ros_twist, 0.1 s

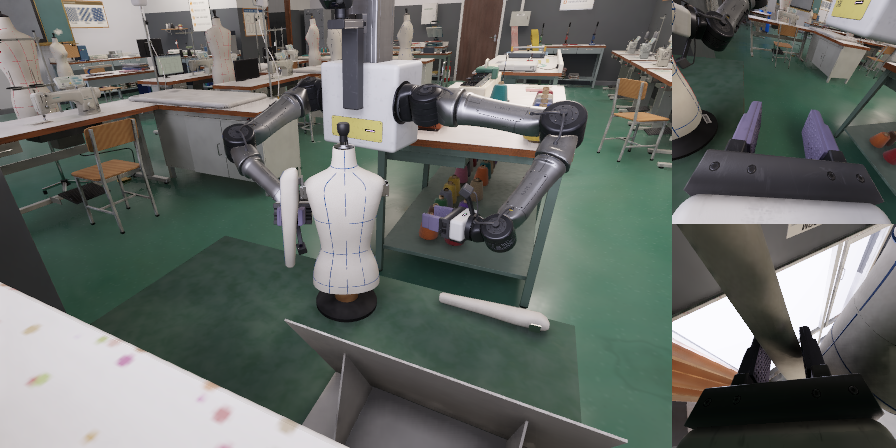R 601 162 254, 75 59 31, -61 79 -3, 37. L 298 388 192, -9 -99 -6, -100 9 0, 52. Base. Camera 1167 736 647, -70 -54 -46, -60 80 -3

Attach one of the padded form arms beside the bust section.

right_twist: {linear: {x: 0.001, y: -0.002, z: -0.021}, angular: {x: 0.00, y: 0.00, z: 0.00}}
right_gripper: {position: 0.000}
left_twist: {linear: {x: 0.000, y: 0.000, z: 0.000}, angular: {x: 0.00, y: 0.00, z: 0.00}}
left_gripper: {position: 0.052}
cmd_vel: {linear: {x: 0.000, y: 0.000}, angular: {z: 0.00}}
